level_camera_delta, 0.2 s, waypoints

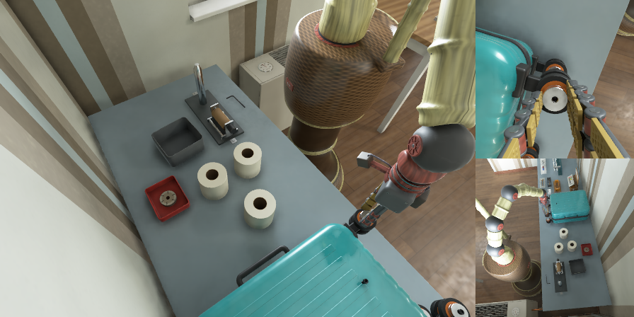R 310 615 249, 0 100 0, 61 0 79, 30. Base. Camera 828, -1 83 56, 100 2 0

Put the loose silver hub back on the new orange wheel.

R499501499500500500490 B500500500
